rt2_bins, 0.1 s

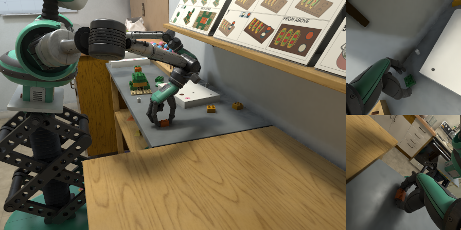R 417 -345 837, 0 -1 -100, -100 -3 0, 31, tips 15 23 124, 24 68 125, 6 70 125, -10 41 66, -22 39 59. L 696 108 864, 0 -1 -100, -93 36 0, 52, tips 15 -13 125, 24 -81 126, 6 -80 126, -10 -40 66, -21 -39 59. Base. Camera 162 -1233 1267, 29 87 -40, 95 -32 -1

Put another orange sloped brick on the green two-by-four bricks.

0 128 130 131 128 128 131 189 128 128 128 128 129 128 128 127 128 128 128 128 128 128 128 128 128 128 128 128 128 116 128 128 128 128 128 128 128 128 128 128 128 128 128 128 128 128 128 128
